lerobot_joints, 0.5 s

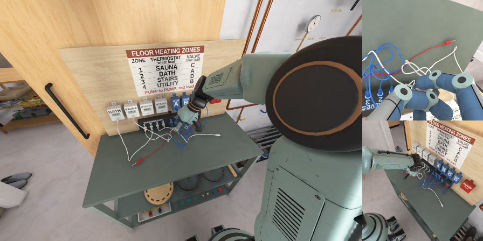R joints 3 8 106 31 55 -91, 462 80 248, 14 41 -90, 30 85 43, 11, tips 0 28 102, 3 -2 132, -8 -1 133. Torso joints 277. Base. Camera 55 186 684, 72 -21 -66, -28 -96 0
{"j1.pos": 3.1, "j2.pos": 7.8, "j3.pos": 105.9, "j4.pos": 31.1, "j5.pos": 55.3, "j6.pos": -90.9, "grip.pos": 8, "thumb_x.pos": 0.0, "thumb_y.pos": 28.2, "thumb_z.pos": 102.5, "index_x.pos": 2.8, "index_y.pos": -2.1, "index_z.pos": 132.1, "middle_x.pos": -8.4, "middle_y.pos": -1.0, "middle_z.pos": 133.4, "t1.pos": 276.9, "forward.pos": 0.0, "left.pos": 0.0, "turn_left.pos": 0.0}

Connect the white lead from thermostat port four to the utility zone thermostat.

{"j1.pos": 3.2, "j2.pos": 7.2, "j3.pos": 106.4, "j4.pos": 31.0, "j5.pos": 55.2, "j6.pos": -90.7, "grip.pos": 10, "thumb_x.pos": 0.0, "thumb_y.pos": 28.3, "thumb_z.pos": 102.1, "index_x.pos": -9.3, "index_y.pos": -5.3, "index_z.pos": 120.8, "middle_x.pos": 5.7, "middle_y.pos": -3.1, "middle_z.pos": 123.4, "t1.pos": 277.0, "forward.pos": 0.2, "left.pos": 0.0, "turn_left.pos": 0.0}
